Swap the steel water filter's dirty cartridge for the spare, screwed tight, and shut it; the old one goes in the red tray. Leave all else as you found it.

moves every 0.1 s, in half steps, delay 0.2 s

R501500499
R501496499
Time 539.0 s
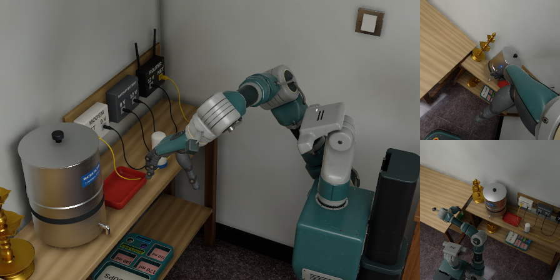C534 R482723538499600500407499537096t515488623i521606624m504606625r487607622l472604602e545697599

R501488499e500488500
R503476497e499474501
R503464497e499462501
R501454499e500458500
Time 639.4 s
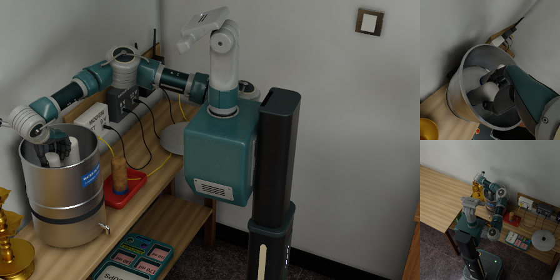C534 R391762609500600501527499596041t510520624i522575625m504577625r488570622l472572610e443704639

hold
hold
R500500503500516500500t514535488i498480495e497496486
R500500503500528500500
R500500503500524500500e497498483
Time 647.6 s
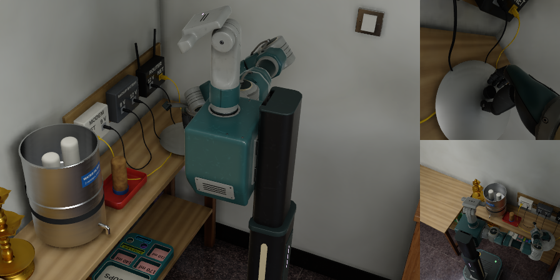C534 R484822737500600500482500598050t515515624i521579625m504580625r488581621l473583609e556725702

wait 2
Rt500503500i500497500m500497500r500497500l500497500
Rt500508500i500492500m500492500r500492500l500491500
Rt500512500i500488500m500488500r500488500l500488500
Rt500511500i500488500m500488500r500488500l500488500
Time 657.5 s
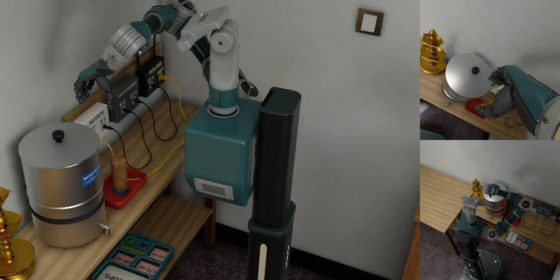C534 R426719617499600500408499539070t515504624i521589625m504589625r488589622l472592608e479684684

hold
hold
hold
hold
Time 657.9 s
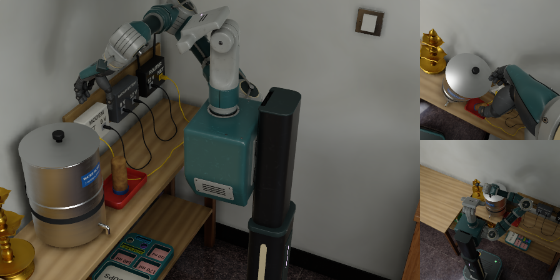C534 R426719617499600500408499539070t515504624i521589625m504589625r488589622l472592608e479684684

done
